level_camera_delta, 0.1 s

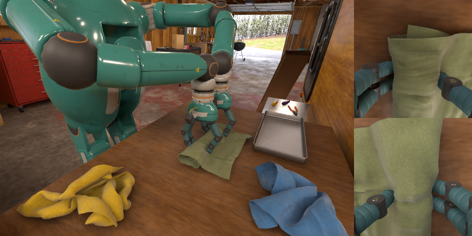R 83 315 497, 4 100 -2, -86 5 51, 39, tips 0 -30 146, 12 27 147, -12 26 146. L 153 318 606, 6 100 -4, 85 -7 -52, 46, tips 0 34 146, 12 -29 147, -12 -29 147. Base. Camera 1138, 1 41 91, 100 -3 0

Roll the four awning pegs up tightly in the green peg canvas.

R496499502492501488480t500519494i500486496m500487497 L497497502493500489464t500479495i500514496m500515496
